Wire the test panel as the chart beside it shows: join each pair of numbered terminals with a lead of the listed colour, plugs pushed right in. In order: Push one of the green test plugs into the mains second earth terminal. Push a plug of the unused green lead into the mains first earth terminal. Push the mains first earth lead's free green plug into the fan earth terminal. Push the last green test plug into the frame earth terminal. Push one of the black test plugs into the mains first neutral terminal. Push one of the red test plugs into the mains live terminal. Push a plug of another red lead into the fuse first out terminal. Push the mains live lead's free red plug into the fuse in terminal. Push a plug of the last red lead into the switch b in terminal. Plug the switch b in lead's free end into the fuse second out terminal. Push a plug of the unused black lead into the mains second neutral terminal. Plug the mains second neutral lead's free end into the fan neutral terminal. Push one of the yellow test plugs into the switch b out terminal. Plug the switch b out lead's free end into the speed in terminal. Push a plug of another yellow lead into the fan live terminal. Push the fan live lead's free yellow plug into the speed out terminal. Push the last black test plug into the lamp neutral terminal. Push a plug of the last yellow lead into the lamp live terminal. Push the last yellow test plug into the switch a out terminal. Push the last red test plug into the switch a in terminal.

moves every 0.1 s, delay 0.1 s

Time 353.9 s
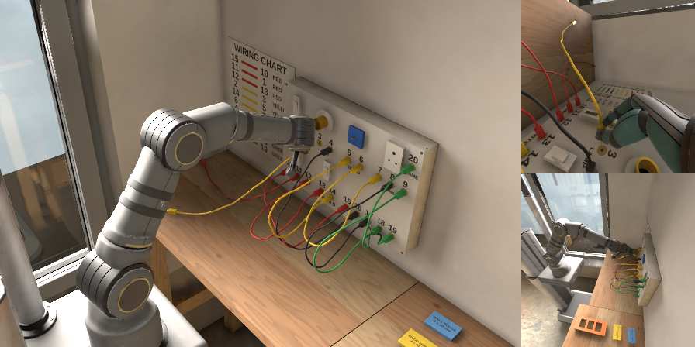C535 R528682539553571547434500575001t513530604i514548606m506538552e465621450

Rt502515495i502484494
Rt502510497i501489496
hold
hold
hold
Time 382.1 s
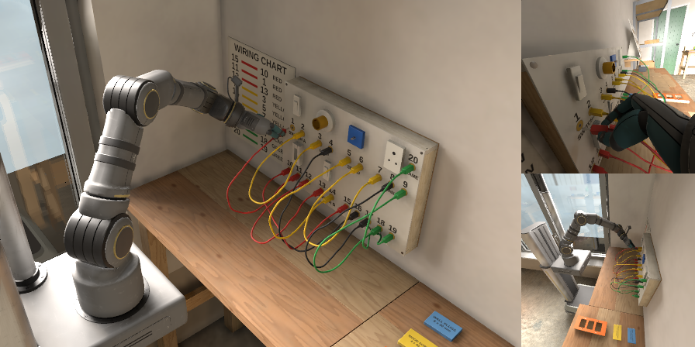C535 R514683560562562549562500422002t510530603i514550605m505538552e441624490

R503499500
R504500502
R504500503
R504500503
R504499503
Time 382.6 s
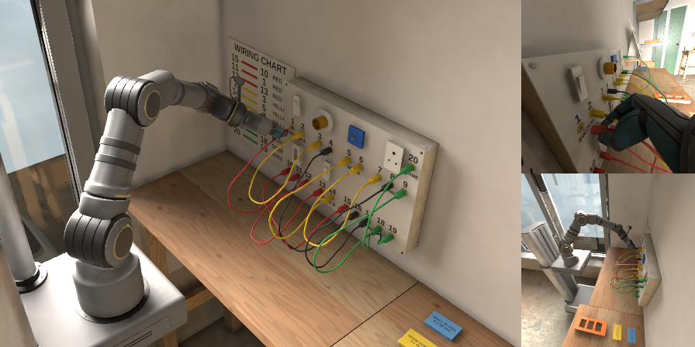C535 R515683560562562549562500422002t509529603i514549604m505538552e441625491

R504500502
R504500501
Rt502509497i501491497
R501500500t503511497i502489496
Rt503512497
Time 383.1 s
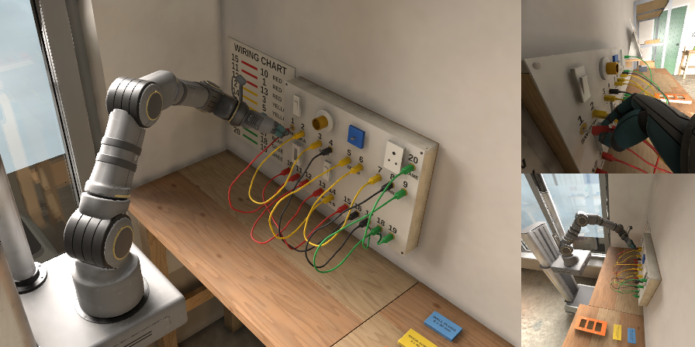C535 R516683561562562549562500422001t507530603i514549604m505538552e442626491

hold
hold
hold
hold
Rt504506498i499494498
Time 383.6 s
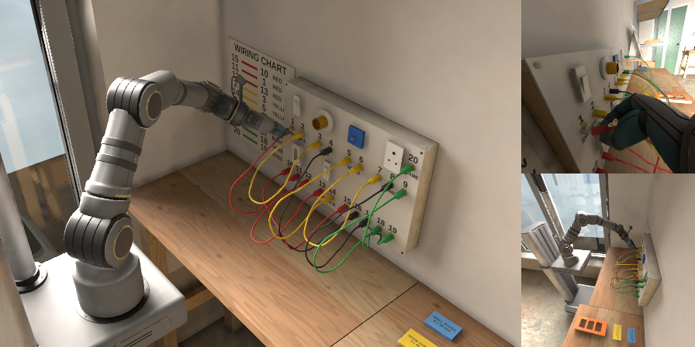C535 R516683561562562549562500422000t507531603i515549604m505538552e442626491

hold
Rt504508497i500491497
R501499502501502500500t505511497i502489496
R502499504501503500500i502489496
R503499507500503501500t505512497i502488496
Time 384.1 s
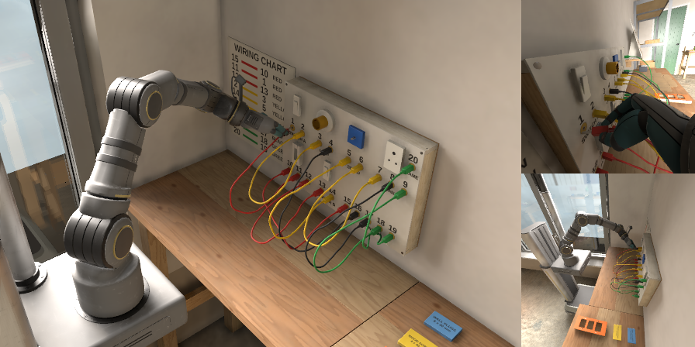C535 R516683561562561549562500421000t507530603i514549605m505538552e442626492

R505500508500502501500t506514495i502485494
R507501507t507516494i502482492
R508500507t510519492i503479490
R509500507t511521492i501478489
R508500506t512520492i500479489
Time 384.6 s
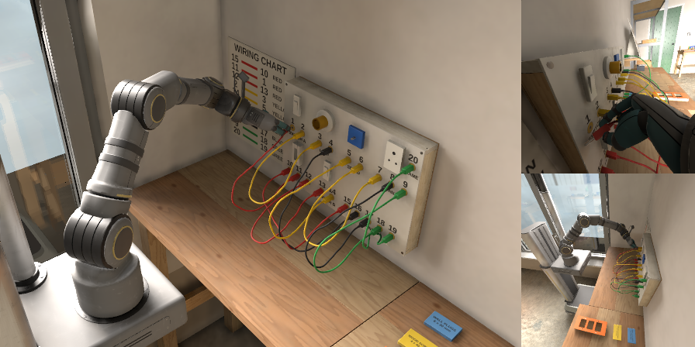C535 R518683564563562547559500420000t503535601i518546604m505538552e443629495

R506500505t515519493
R505500504t517520492i503482489
Rt517515495i502490494
Rt517507500i500499500
Rt509496504i498510507
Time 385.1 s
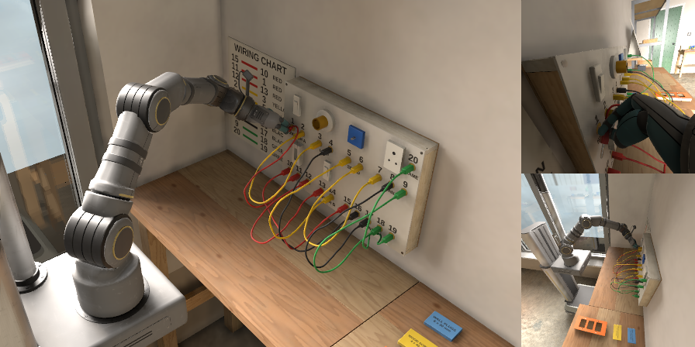C535 R520683567563562547559501419000t504547597i517527595m505538552e445631496

Rt506496503
Rt506501500i499504503
Rt506504499i500501501
Rt506506497i500499499
R501500500500499500500i500499499
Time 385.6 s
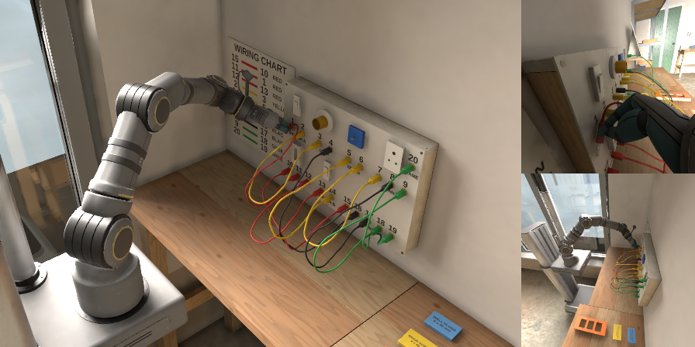C535 R520683566563562547559501419000t508547598i517529597m505539553e444631496

R500500498500497499500t506506497i500498499
R494500489500496500500t504485507i497515509m500498510
R485500478
R484500477t504487506i498512507
R490500485t504492504i498509504
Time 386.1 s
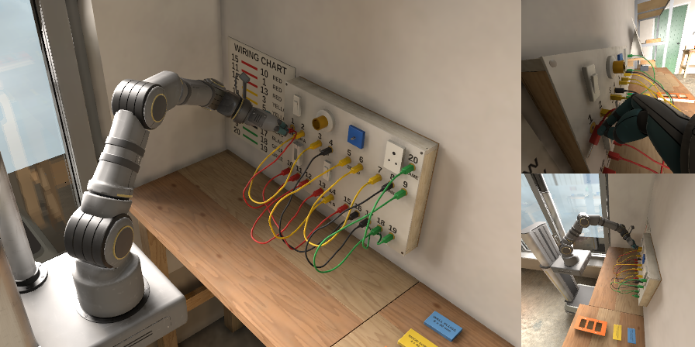C535 R517683563562562549562500422000t508543600i516533601m505536559e443627493

hold
Rt505493504
Rt506497501i500501501m500500499
Rt507506497i501493496m500500497
Rt507509495i502490494
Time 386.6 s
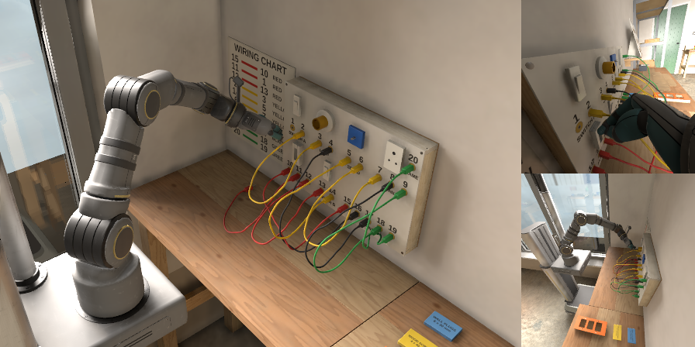C535 R515683560561562549562500422000t507543601i516534602m505537562e441624490

Rt506497502i499505502m500500497
R500499499t504497503i499507503
R494499499t504494504i499510503
R485499499t504488504i499516504m500500501
R473504501500499500500t504482504i498521504m500499503
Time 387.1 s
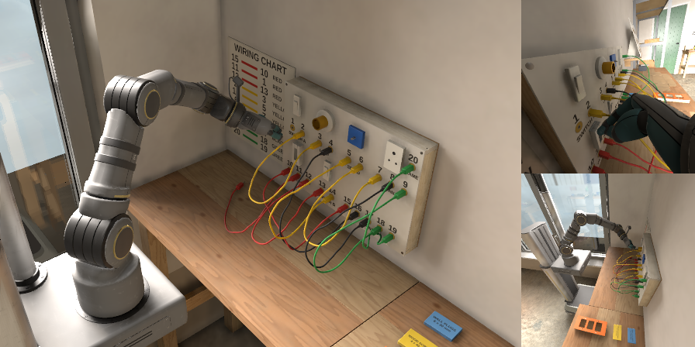C535 R514683559561562549562500422000t507543602i516533601m505537559e441624490

R464511504500497500500t504481503i499522504
R459523508501495499500
R456534512501492499500i499506500
R458544515501490499500i499502500
R462549516501488500500t501499500
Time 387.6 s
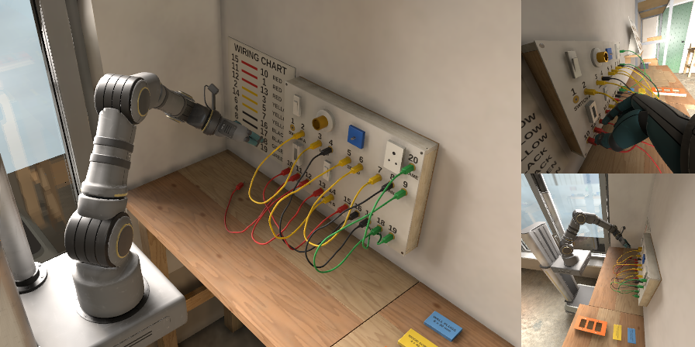C535 R497691563559561553567500426009t511524605i515555604m505536562e436624491

R468553517501487500500
R473556518501487499500i499500501
R479557518501488499500t501500500
R484557518501490499500
R490552516500493500500
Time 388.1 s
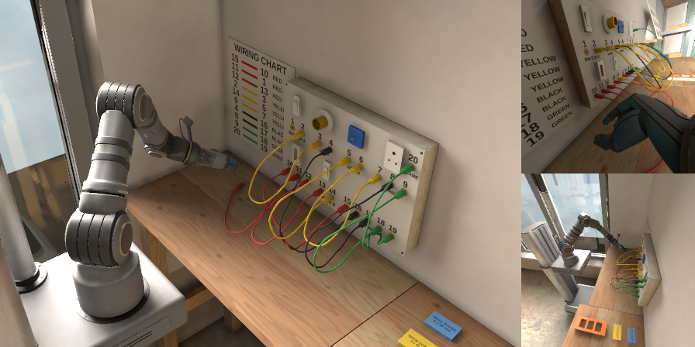C535 R482716572548559565580500440010t512523605i513556605m505536562e433634502

R495546513
R498535510
R500526506
R500514503
R501506501
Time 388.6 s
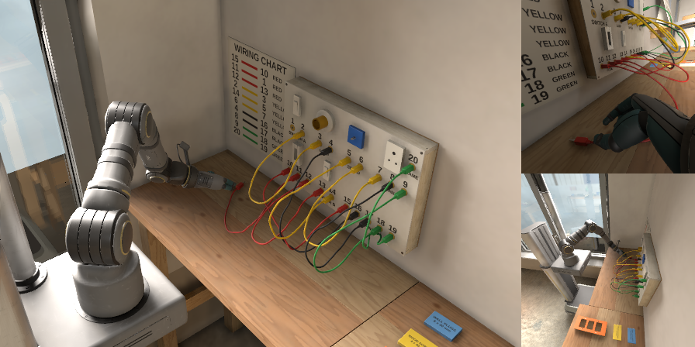C535 R479736578545559567583500445010t512523605i513556605m505536562e432649511

hold
hold
hold
R505502505500498500500
R509506511500495500500
R514510517501492500500
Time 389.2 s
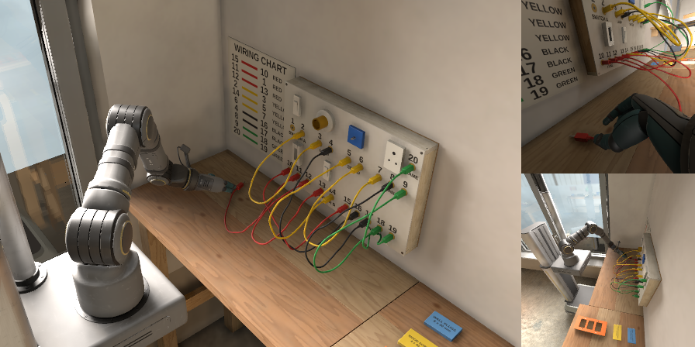C535 R479738579544559568584500446010t512523605i513556605m505536562e433651512

R516513519501490500500
R515515517500491500500
R511516514500494501500
R507514509500497500500
R504510505
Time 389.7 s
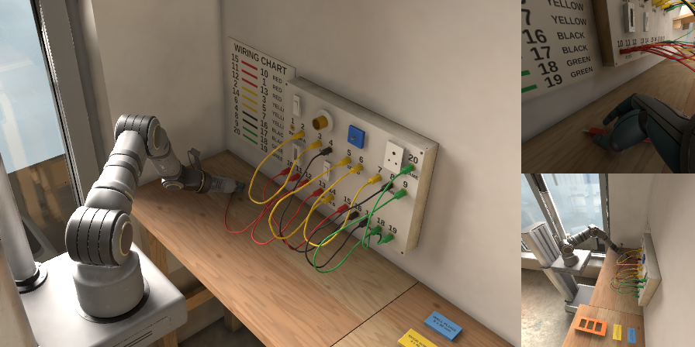C535 R485744587535559573590500457010t512523605i513556605m505536562e436658514

R502505501500499500500
R501502500
hold
hold
Rt498504500i499497500
Rt499506500i500495500
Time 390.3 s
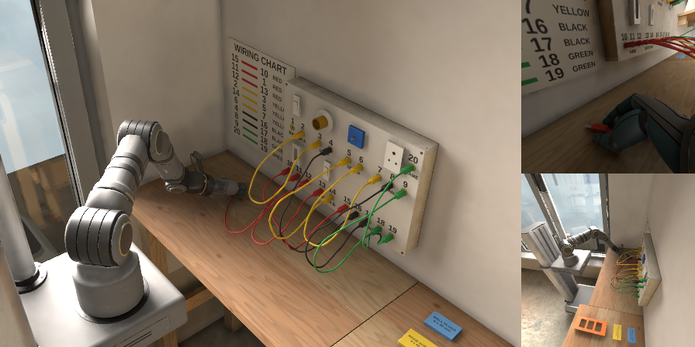C535 R486747588534559573591500458010t514523605i513555605m505536562e436661515

hold
Rt499506500i500494500
Rt498506500i500494500
Rt498506499i500493499
Rt499507498i501493498
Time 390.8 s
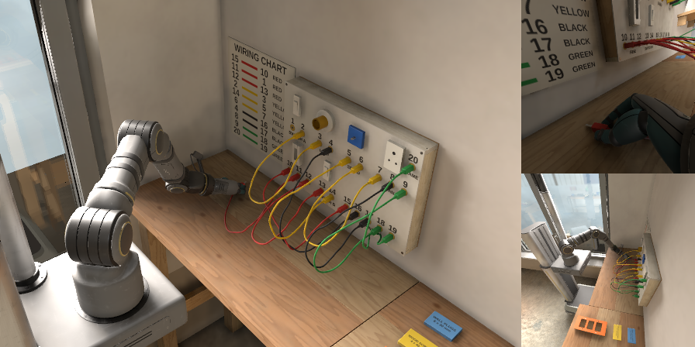C535 R486746588534559573591500458002t514529606i513551607m505536562e436661515

Rt500514495i502486495m500501498
Rt501521491i504479491m500500497
Rt501523490i504477490
R500501499m500500497
R499494498
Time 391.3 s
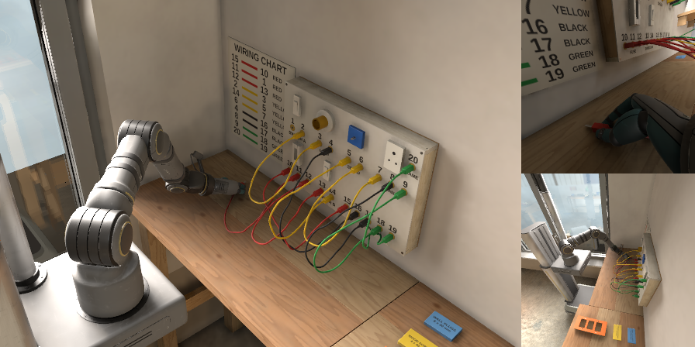C535 R486746589534559573591500458000t514531605i513550606m505536559e436661515

R498486496m500500497
R497475492t501519493i504480492e494475494
R496469486t500513495i502486495m500500497
R495462481500502500500t500511496i502488496
R494456477500504500500t500512496i502487496m500500498
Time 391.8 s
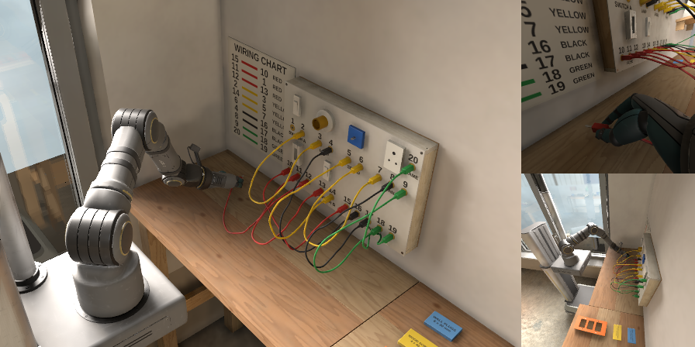C535 R485737585534559573591500458000t513531605i513550606m505537555e435653513

R495451475500507501500t501515495i503485495m500501498
R496447474500510501500t501517494i503483494
R499446473499512501500t502519493i503481492
R502445473499514500500t502520492i503479491
R507446472499515500500t503522491i504477490
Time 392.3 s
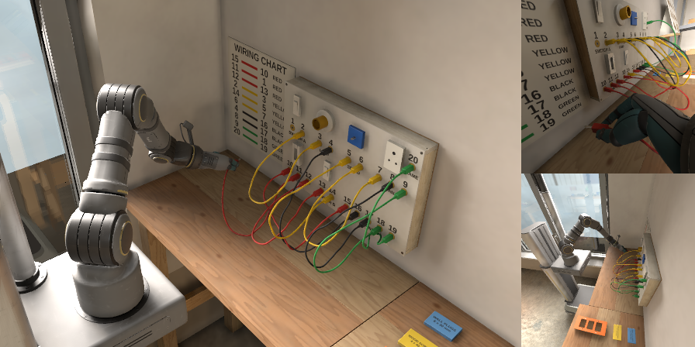C535 R483714573543559568584501446000t513531605i513550606m505538553e433633502

R511447473499516501500
R518449472498516501500
R524452473498515501500
R532457475499513501500
R539464480500511500500t503519492i503480491
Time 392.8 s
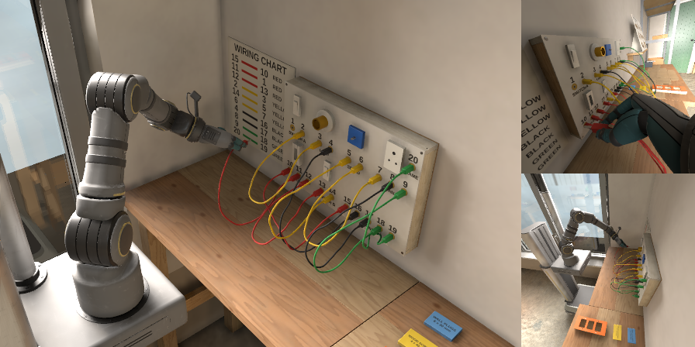C535 R489692561556561556571500429000t513531605i514550606m505538553e433622489

R544476489500508500500t502513495i501486495m500500499
R544487498t502511496i502488496
R539497506t502513496
R531501511t502512496
R522503511t502514495i502486495
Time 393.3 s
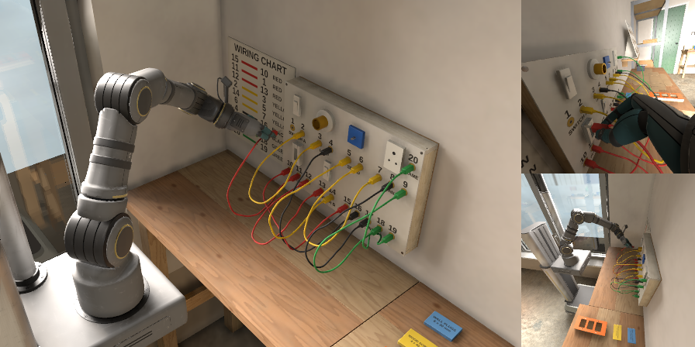C535 R509682557562562549562500422001t514531605i514550606m505538552e438621487

R515503509500500500500t501513496i501487496
R508501505t501512496i501488496
hold
hold
hold
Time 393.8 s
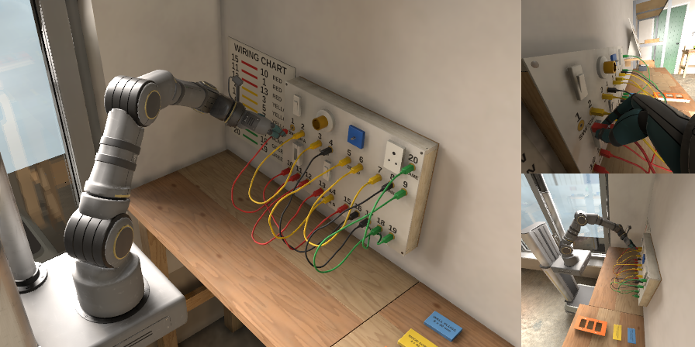C535 R514683560562562549562500422001t514531605i513550606m505538552e441625491

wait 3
R501500500
R501500501
R503500502
R504499502
R504499502
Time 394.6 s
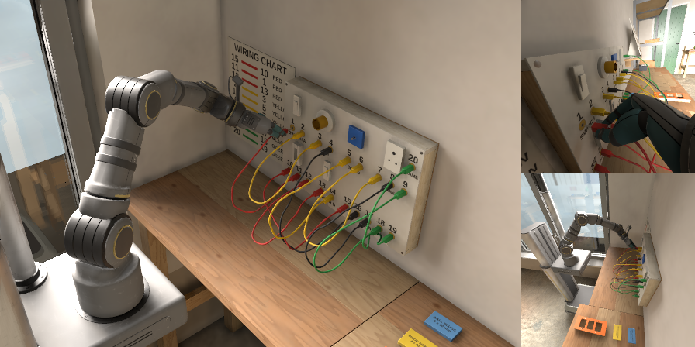C535 R514683561562562549562500422001t514531605i513550606m505538552e441625491

R504500502
R504500502
R504500502
hold
R502500500
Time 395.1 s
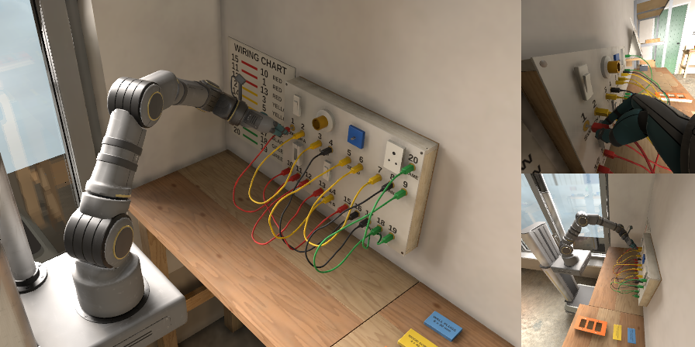C535 R516683562562562549562500422001t514531605i513550606m505538552e442626492

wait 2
R503500501t501515495i503484494
R503500502501500499500
R505500503t502516494
R505500505t502519492i503481492
R506500505t503522491i504478490
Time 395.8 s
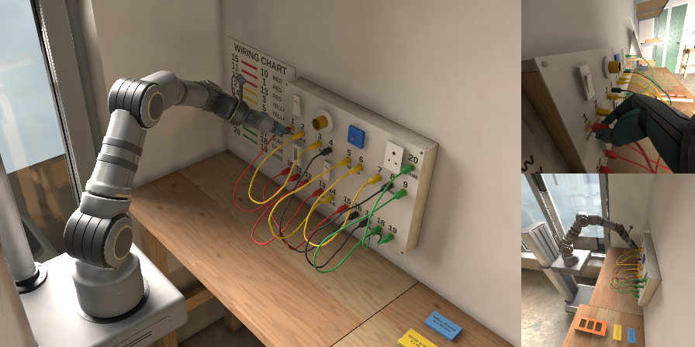C535 R517683563562561550562500422000t513531605i514550606m505538552e442627493

R506501506t503524489i504475488
R507500506t504526488i505473487
R508500507t504529486i506471485
R507500507t505530485i506469483
R506500506
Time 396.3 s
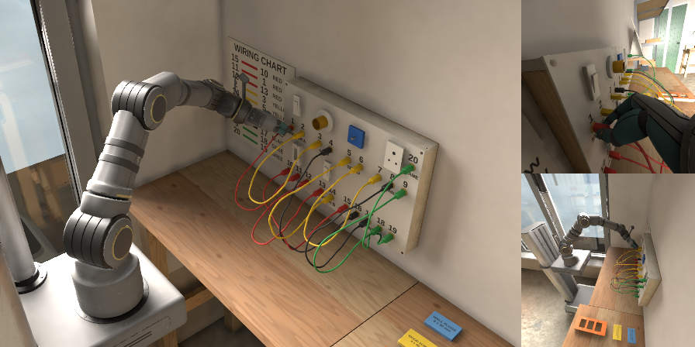C535 R519683565562561549562500421000t512532605i513550606m505538552e444629494

R506500506
hold
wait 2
R503501502t503516494i503483494
R502501498500500500500t501500500i500499500
R501501498t500499500i500501500
